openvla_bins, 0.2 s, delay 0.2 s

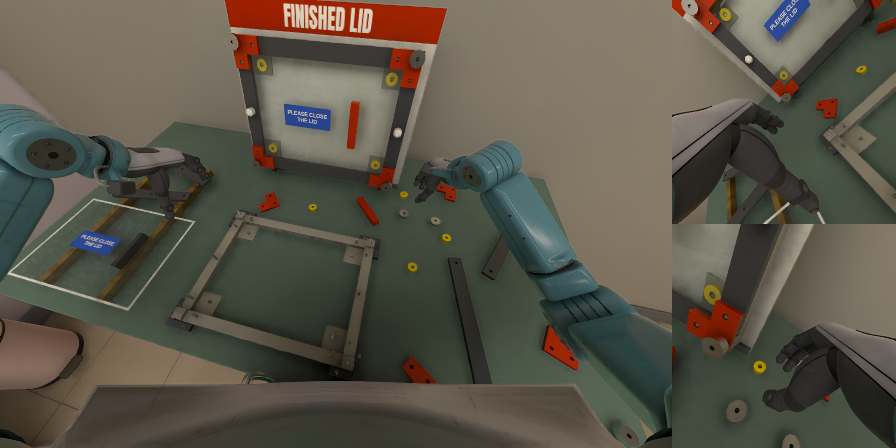R 224 -87 599, -25 50 83, 26 -79 56, 40, tips 15 20 125, 24 76 125, 6 73 126. L -319 -66 485, 0 57 82, -30 78 -54, 96, tips 15 12 123, 21 -106 124, 4 -106 125. Base. Head 0 55. Camera 501, 0 -57 -82

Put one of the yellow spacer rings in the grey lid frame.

127 125 134 123 148 136 76 128 131 128 128 126 128 128 127 128 128 128 128 128 128 128 255 128 128 128 128 128 128 128 128 128 128 128 128 128 128
